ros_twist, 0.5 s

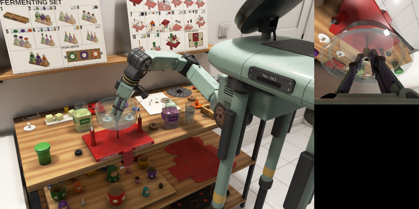R 517 352 150, 28 27 -92, -71 70 -1, 22. Base. Camera -340 696 632, 76 -47 -44, -52 -86 3

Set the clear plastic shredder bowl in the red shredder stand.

twist: {linear: {x: 0.001, y: 0.001, z: -0.092}, angular: {x: 0.00, y: 0.01, z: -0.01}}
gripper: {position: 0.000}
cmd_vel: {linear: {x: 0.000, y: 0.000}, angular: {z: 0.000}}
